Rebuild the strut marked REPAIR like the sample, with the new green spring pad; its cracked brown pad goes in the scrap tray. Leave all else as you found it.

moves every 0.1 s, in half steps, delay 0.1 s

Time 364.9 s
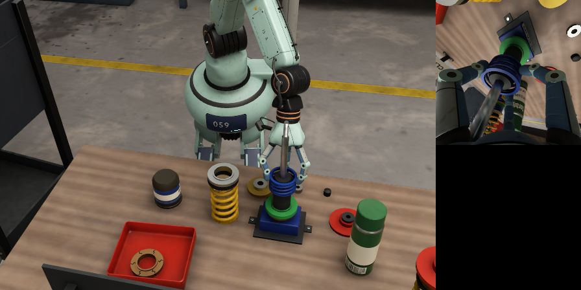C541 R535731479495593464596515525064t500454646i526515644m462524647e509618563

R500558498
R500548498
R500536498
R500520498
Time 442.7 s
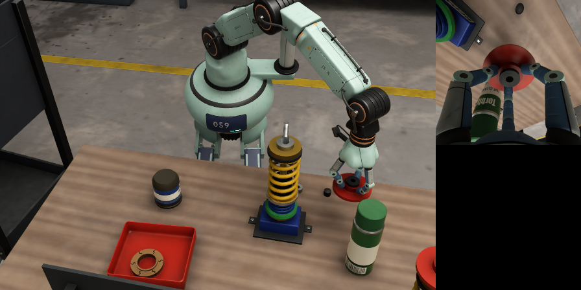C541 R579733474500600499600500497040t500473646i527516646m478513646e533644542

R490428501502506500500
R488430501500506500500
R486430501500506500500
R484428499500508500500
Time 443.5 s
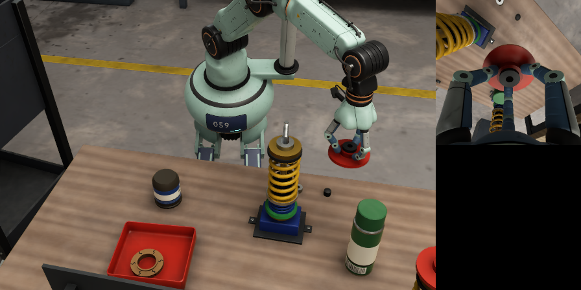C541 R573703474500600500599500487040t500472646i527516646m478513646e527634548

R474434500500508500500
R470436500500508500500
R468436500500506500500
R464440500502506500500
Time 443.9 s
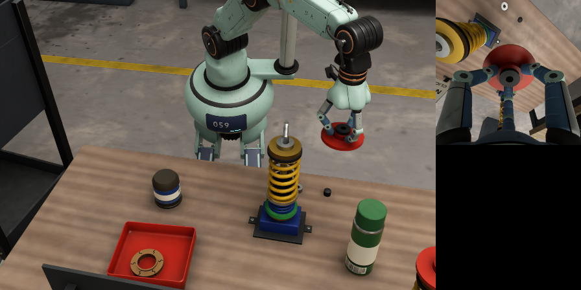C541 R566687474500600500598500481040t500472646i527516646m478513646e523631550

R458442499502506500500
R454446499500504500500
R450450501500504500500
R446456500500506500500
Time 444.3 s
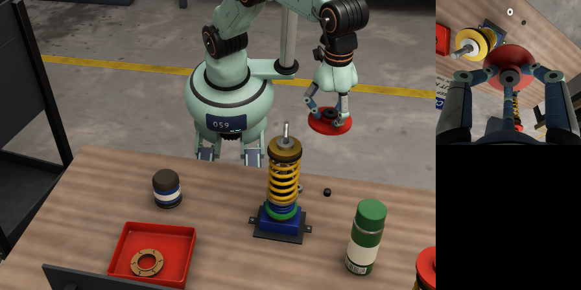C541 R556675474500600500597500477040t500472646i527516646m478513646e519628552

R440464500
R436476500500502502500
R434488500500504502500
R438500500
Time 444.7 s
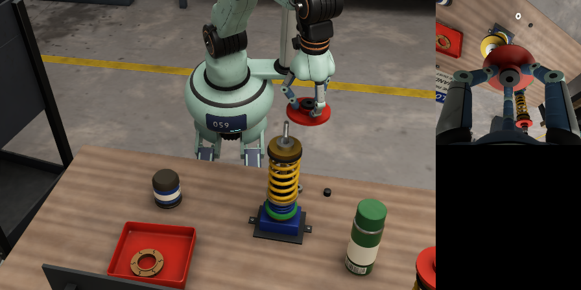C541 R542670474500600500597500474040t500472646i527516646m478513646e512624554

R446514500
R464520500500500500500
R482520501
R494512500
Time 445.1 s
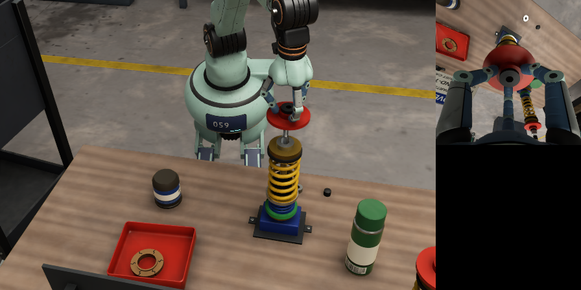C541 R533674474500600500596500474040t500472646i527516646m478513646e508622557

hold
hold
Ri482487492m517492492
hold
hold
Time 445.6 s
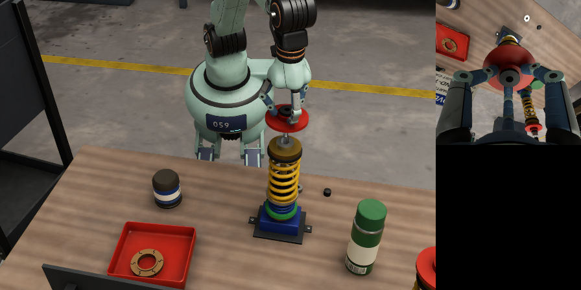C541 R533675474500600500596500474040t500472646i527516646m478513646e508622557

R500508502
R500518502
R498524502
R498524502
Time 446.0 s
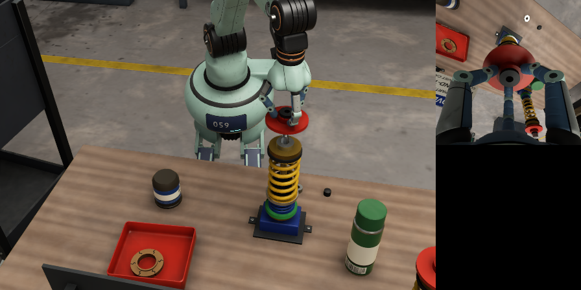C541 R533678474500600500596500474040t500472646i528516646m479513646e508621558

R500520502
R500514500
R500512500
R500514500m516491493
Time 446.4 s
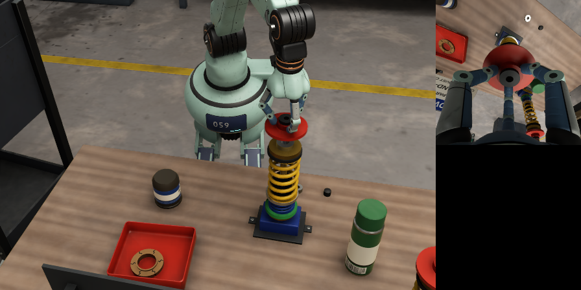C541 R533682474500600500596500474040t500472646i528516646m479513646e508621558

R500516502
R500518502
R500520500
R500522500
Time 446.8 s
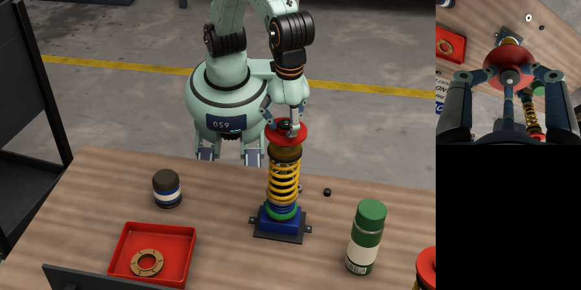C541 R533686475500600500596500474040t500472646i528516646m479513646e508621558

R500520500
R500518500
R500514500
R500512500
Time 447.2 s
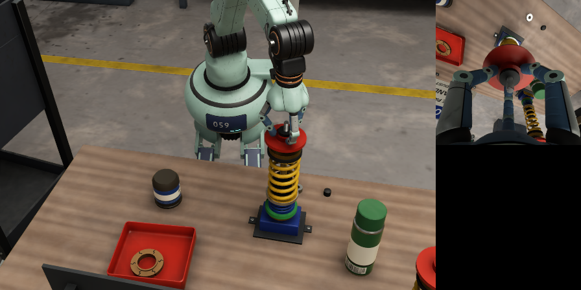C541 R533691474500600500596500474040t500472646i528515646m479513646e508621557

hold
hold
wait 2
Ri481489492m515490492
hold
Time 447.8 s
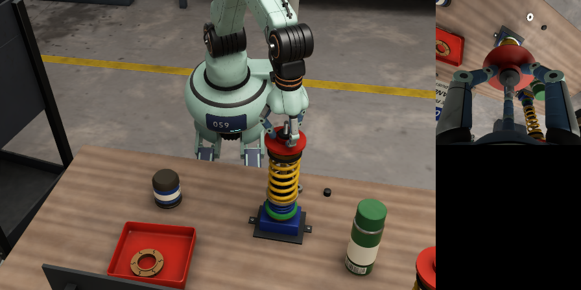C541 R533692474500600500596500474040t500472646i528515646m479513646e508621557

hold
R500502500t500507498i490494497m508495497
Rt500499500i500499500m501500500
Rt500498500i502501500m498501500
R500502500t500496500i504502500m497502500
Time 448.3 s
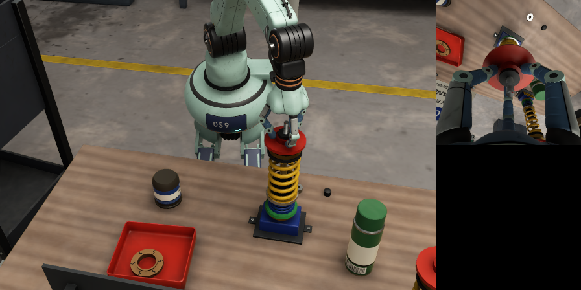C541 R533692474500600500596500474043t500470646i529516647m477513646e508621557

Rt500495500i505503500m493505500
Rt500494500i505503500m491506500
Rt500494500m491506500
Ri503502500m493504501
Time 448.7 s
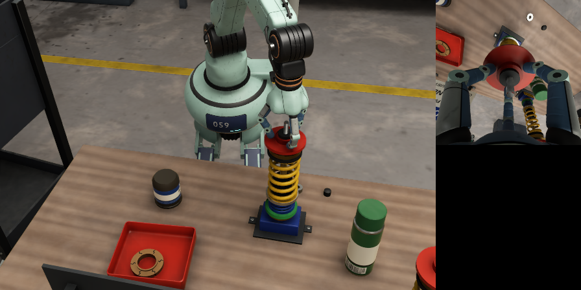C541 R533692474500600500596500474055t500466646i533519646m471517646e508621557

Ri499500500m497502501
Rt500506499i493496498m506496499
Rt500512497i485491496m514491496
Rt500516496i481489494m520488494
Rt500496502i503501502m496502502
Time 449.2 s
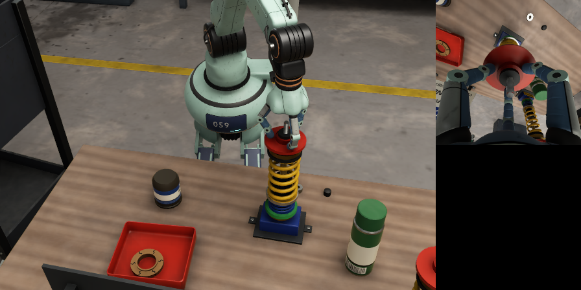C541 R533693475500600500596500474043t500470645i527516645m476514644e508621557

R500498500t500489502i508504502m489507503
R502486502t500488502i509505502m487508503
R504470504t500490501i506503501
R509452509t500498500i501501500m497502500
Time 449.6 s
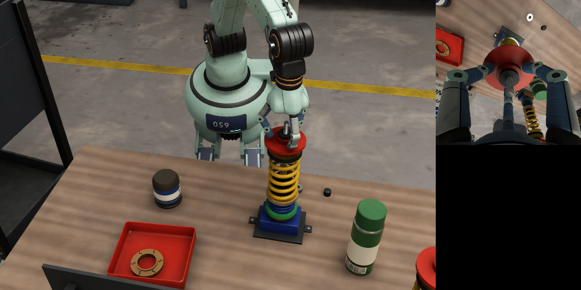C541 R533691475500600500596500474059t500462647i533519647m468518647e508621558

R515440515t500502500m501500500
R520452527
R525474542500498500500t500505500i496498500m505497500
R530508558t500505500i495497500m505497500
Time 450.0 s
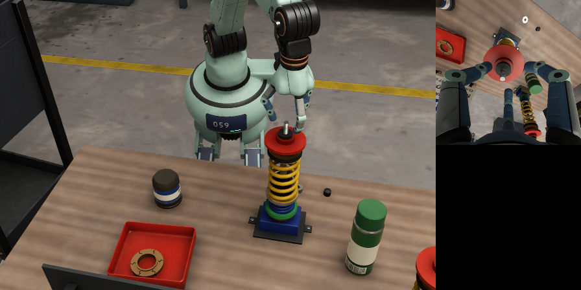C541 R536680478500600500596500474063t500460647i534520647m466520647e508619561

R533536568500496500500t500506500m505497500
R530562566500494500500t500505500i495497500m505497500
R528580560502492500500t500504499i496497499m505497498
R523590551502492500500t500502500i498499500m502499500
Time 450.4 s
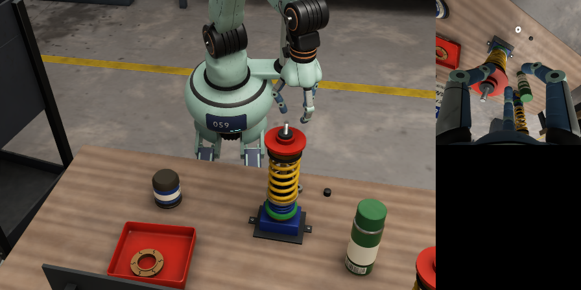C541 R544690494500600499597500478049t500468647i528516647m472516647e507613572

R519596543500492500500
R515600537500490498500
R514602531500490498500
R512604525500490500500
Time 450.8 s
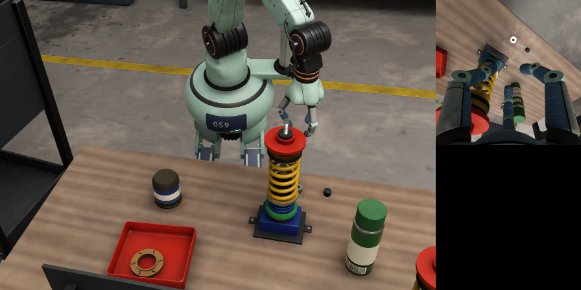C541 R548712503500600500599500485047t500469647i527516647m473516647e509614571

R509606521500490500500
R507606518500490500500
R505606514500492500500
R505608510500494498500
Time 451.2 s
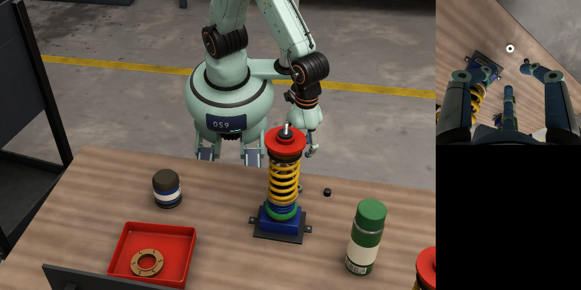C541 R550732507499600500600501491047t500469647i527516647m473516647e512617565

R503606508500494498500
R500596506
R500584502
R500562502
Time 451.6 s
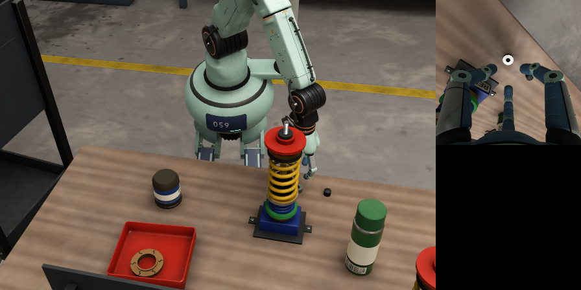C541 R551758509500600500600500495047t500469647i527516647m473516647e520628552

R500540502
R500520500
hold
hold
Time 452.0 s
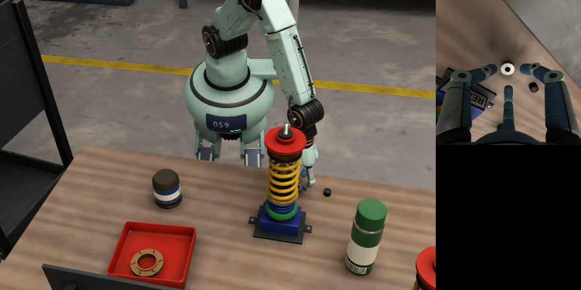C541 R551766509500600500600500495047t500469647i527516647m473516647e522631549

hold
hold
R498508500
R498518498
R498524498
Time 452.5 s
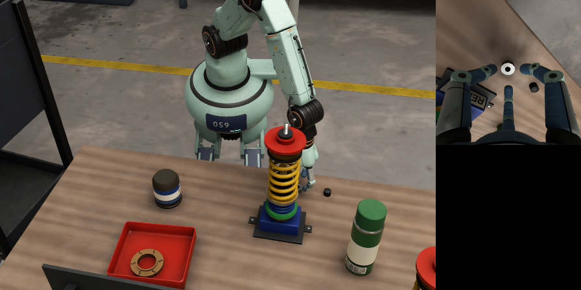C541 R550767509500600500600500495047t500469647i527516647m473516647e522632548

R498528498t500504500i496497500m504498500
R498524500t500505499i495497499m506496498
R498518500t500504500i496498500m503498500
R500510500t500505499i494496498m507496498
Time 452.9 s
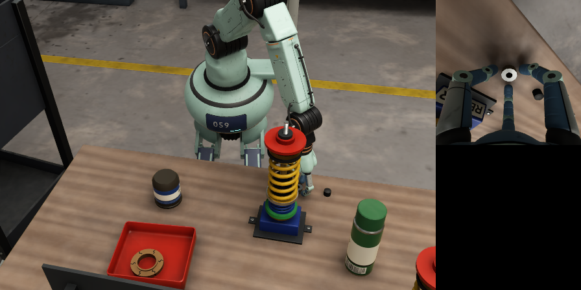C541 R550772509500600500600500495038t500473646i524514646m477513646e523636545

Rt500499500i500500501m500500501
Rt500499500
Rt500504501i497499501m503498501
Rt500504500
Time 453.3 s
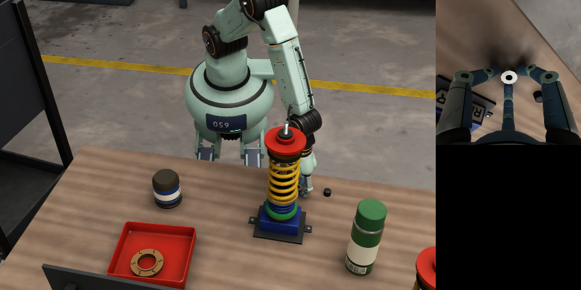C541 R550773509500600500600500495035t500474647i522513647m479512647e523636545

Rt500505500i495497500m505497500
Rt500505500i495497500m505497500
Rt500505500i498498500m503498500
Rt500503498i495497497m505497497
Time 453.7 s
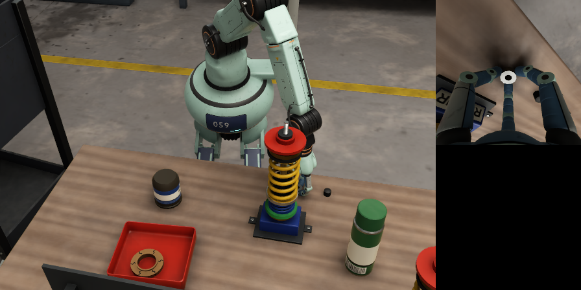C541 R550773509500600500600500495026t500479647i519511648m482510648e523636545

Rt500508496i487493493m513493493
Rt500513493i481489489m519489489
Rt500515493i481489489m520489489
Rm519490489
